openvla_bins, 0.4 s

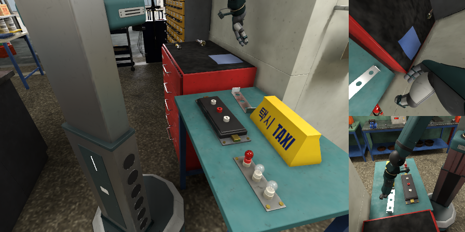R 346 -367 914, 46 88 12, 16 -21 96, 49, tips 15 15 124, 21 79 125, 4 79 125. Base. Camera 499, -3 -83 -56

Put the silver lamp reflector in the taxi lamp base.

128 147 140 128 128 128 131 128 128 128 128 128 128 128 128 128 128 128 128
